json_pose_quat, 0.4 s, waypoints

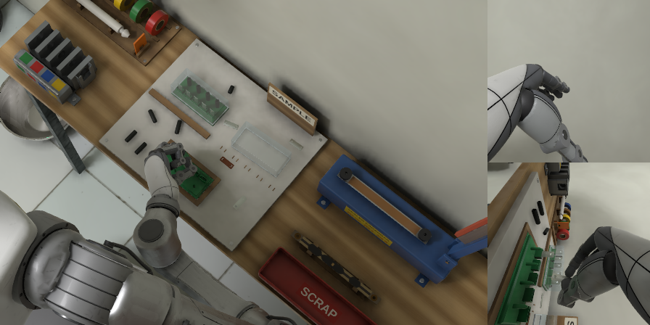R 432 -180 69, 80 -25 -55, 43 87 23, 0, tips 18 40 123, 19 61 124, 7 48 70, -11 45 62. L 442 54 699, 36 -89 -28, -91 -26 -33, 104, tips 9 10 133, 25 -112 135, 7 -113 135, -11 -113 131. Camera -13 -516 1665, 29 13 -95, 44 -90 1
{"right": {"position": [0.432, -0.180, 0.069], "rotation": [0.475, 0.252, 0.843, -0.007], "gripper": 0.000, "thumb": [0.018, 0.040, 0.123], "index": [0.019, 0.061, 0.124], "middle": [0.007, 0.048, 0.070], "ring": [-0.011, 0.045, 0.062]}, "left": {"position": [0.442, 0.054, 0.699], "rotation": [0.243, 0.575, -0.557, 0.548], "gripper": 0.104, "thumb": [0.009, 0.010, 0.133], "index": [0.025, -0.112, 0.135], "middle": [0.007, -0.113, 0.135], "ring": [-0.011, -0.113, 0.131]}}

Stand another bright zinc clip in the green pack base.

{"right": {"position": [0.429, -0.161, 0.057], "rotation": [0.495, 0.118, 0.860, -0.044], "thumb": [0.019, 0.046, 0.121], "index": [0.020, 0.055, 0.122], "ring": [-0.011, 0.046, 0.063]}, "left": {"position": [0.442, 0.055, 0.698], "rotation": [0.242, 0.575, -0.557, 0.548]}}
